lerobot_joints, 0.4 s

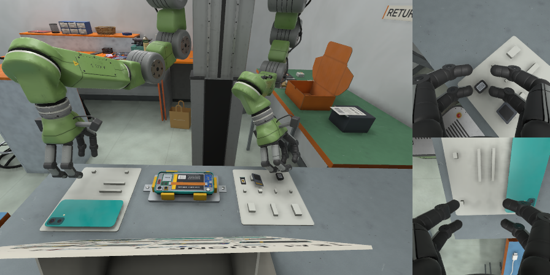R joints 26 -8 70 48 125 142 98, 476 -393 83, 0 0 -100, 100 0 0, 64, tips 18 -40 142, 18 40 142, -18 40 142, -18 -40 142. L joints -29 -41 65 79 104 113 -57, 448 175 58, 43 48 -76, 74 -68 -2, 24, tips 18 20 131, 18 -20 131, -18 -20 131, -18 20 131. Torso joints 744. Base. Camera 861 -71 440, -82 2 -57, 0 100 3
{"right_j1.pos": 26.4, "right_j2.pos": -8.2, "right_j3.pos": 70.1, "right_j4.pos": 48.0, "right_j5.pos": 124.8, "right_j6.pos": 141.8, "right_j7.pos": 98.2, "right_grip.pos": 51, "right_thumb_x.pos": 18.4, "right_thumb_y.pos": -40.0, "right_thumb_z.pos": 142.3, "right_index_x.pos": 18.4, "right_index_y.pos": 40.2, "right_index_z.pos": 141.9, "right_middle_x.pos": -18.4, "right_middle_y.pos": 40.2, "right_middle_z.pos": 141.8, "right_ring_x.pos": -18.4, "right_ring_y.pos": -40.4, "right_ring_z.pos": 142.1, "left_j1.pos": -28.9, "left_j2.pos": -41.0, "left_j3.pos": 65.1, "left_j4.pos": 79.4, "left_j5.pos": 103.8, "left_j6.pos": 113.0, "left_j7.pos": -56.8, "left_grip.pos": 19, "left_thumb_x.pos": 18.4, "left_thumb_y.pos": 19.9, "left_thumb_z.pos": 130.6, "left_index_x.pos": 18.4, "left_index_y.pos": -20.0, "left_index_z.pos": 130.7, "left_middle_x.pos": -18.4, "left_middle_y.pos": -20.1, "left_middle_z.pos": 130.6, "left_ring_x.pos": -18.4, "left_ring_y.pos": 19.7, "left_ring_z.pos": 130.6, "t1.pos": 744.0, "forward.pos": 0.0, "left.pos": 0.0, "turn_left.pos": 0.0}

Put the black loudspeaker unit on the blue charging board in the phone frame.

{"right_j1.pos": 26.4, "right_j2.pos": -8.2, "right_j3.pos": 70.0, "right_j4.pos": 48.0, "right_j5.pos": 124.9, "right_j6.pos": 141.7, "right_j7.pos": 98.3, "right_grip.pos": 51, "right_thumb_x.pos": 18.4, "right_thumb_y.pos": -39.9, "right_thumb_z.pos": 142.0, "right_index_x.pos": 18.4, "right_index_y.pos": 40.0, "right_index_z.pos": 141.9, "right_middle_x.pos": -18.4, "right_middle_y.pos": 40.0, "right_middle_z.pos": 141.9, "right_ring_x.pos": -18.4, "right_ring_y.pos": -40.7, "right_ring_z.pos": 142.2, "left_j1.pos": -19.7, "left_j2.pos": -51.7, "left_j3.pos": 61.7, "left_j4.pos": 93.8, "left_j5.pos": 129.2, "left_j6.pos": 87.8, "left_j7.pos": -75.3, "left_grip.pos": 19, "left_thumb_x.pos": 18.4, "left_thumb_y.pos": 20.0, "left_thumb_z.pos": 130.6, "left_index_x.pos": 18.4, "left_index_y.pos": -19.5, "left_index_z.pos": 130.7, "left_middle_x.pos": -18.4, "left_middle_y.pos": -20.0, "left_middle_z.pos": 130.1, "left_ring_x.pos": -18.4, "left_ring_y.pos": 19.9, "left_ring_z.pos": 130.8, "t1.pos": 744.0, "forward.pos": 0.2, "left.pos": 0.1, "turn_left.pos": 0.0}
